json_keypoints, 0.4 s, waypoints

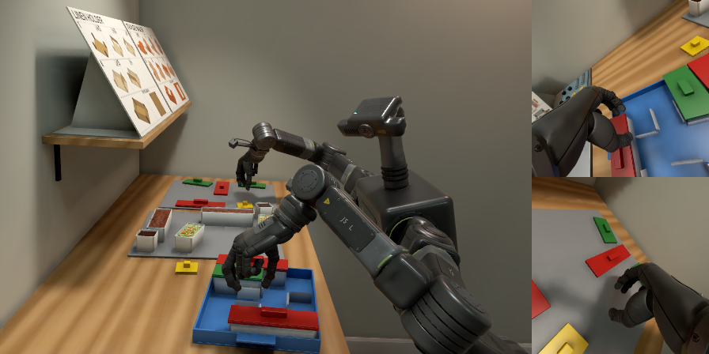R 466 -490 911, 0 0 -100, 38 -92 0, 36, tips 15 21 125, 24 72 126, 6 73 126, -10 40 66, -22 39 60. L 448 314 945, 0 0 -100, -99 -13 0, 40, tips 15 -19 124, 24 -74 125, 7 -73 126, -10 -41 66, -21 -39 60. Base. Camera 475 1121 1365, -5 -97 -25, -100 3 7
{"right": {"points": [466.3, -490.0, 1031.1, 455.6, -464.5, 911.1, 477.0, -516.2, 911.2], "thumb": [14.5, 21.5, 124.8], "index": [24.0, 72.2, 125.7], "middle": [6.3, 72.6, 125.5], "ring": [-10.1, 40.2, 66.2], "little": [-21.8, 38.7, 60.0]}, "left": {"points": [447.6, 314.9, 1065.4, 418.5, 310.6, 945.3, 477.7, 318.2, 945.5], "thumb": [14.9, -19.2, 124.3], "index": [23.7, -74.4, 125.4], "middle": [6.6, -73.2, 125.6], "ring": [-9.9, -40.8, 66.4], "little": [-21.5, -39.3, 59.8]}, "base": [0.0, 0.0, 0.000]}

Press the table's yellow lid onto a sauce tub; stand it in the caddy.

{"right": {"points": [448.4, -584.5, 1026.0, 445.4, -556.8, 906.0, 451.3, -612.4, 906.1], "thumb": [14.6, 21.4, 124.9], "middle": [6.2, 73.0, 125.5], "ring": [-10.1, 40.2, 65.7], "little": [-21.6, 38.8, 60.0]}, "left": {"points": [506.6, 223.7, 1063.5, 481.7, 221.1, 943.4, 531.8, 226.5, 943.5], "thumb": [15.5, -27.9, 122.5], "index": [23.2, -69.6, 124.9], "middle": [6.1, -68.5, 123.8], "ring": [-9.9, -40.2, 64.1], "little": [-20.9, -39.3, 58.6]}}
